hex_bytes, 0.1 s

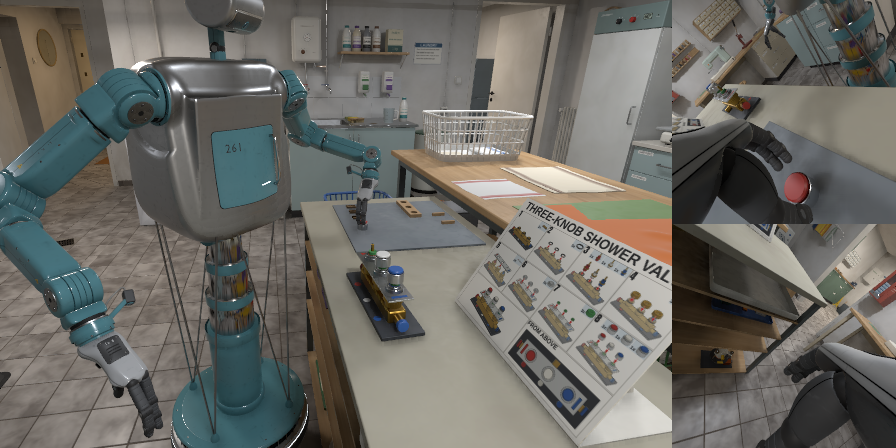R -337 539 526, 0 100 0, 80 0 -60, 96, tips 15 -12 123, 21 106 124, 4 106 125. L 98 488 1334, -1 100 0, 18 0 98, 52, tips 15 -13 124, 24 -80 125, 6 -81 125. Base. Camera 1337, 0 36 93, 100 -1 0

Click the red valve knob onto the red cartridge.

800800800800800800000800800800800800800800800800801801848800800800758800800800800800800800800800800800800
